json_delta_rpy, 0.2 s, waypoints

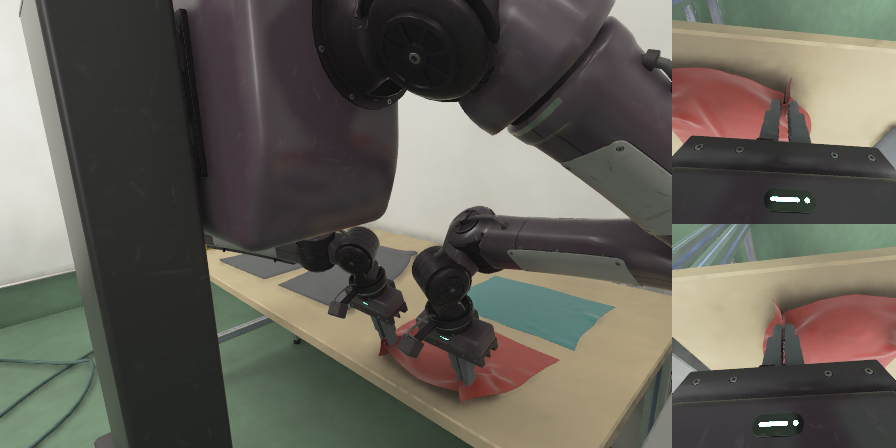R 328 -84 45, 34 0 -94, 0 100 0, 2. L 332 92 44, 35 0 -94, 0 100 0, 9. Base. Camera -191 -405 455, 61 75 -24, 77 -64 -5

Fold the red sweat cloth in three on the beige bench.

{"right": {"position": {"x": 10.6, "y": -0.4, "z": 9.6}, "rotation": {"roll": -0.3, "pitch": 3.6, "yaw": 0.0}, "grip": 0.01}, "left": {"position": {"x": 12.7, "y": 0.5, "z": 9.7}, "rotation": {"roll": 0.2, "pitch": 3.6, "yaw": 0.0}, "grip": 0.04}}
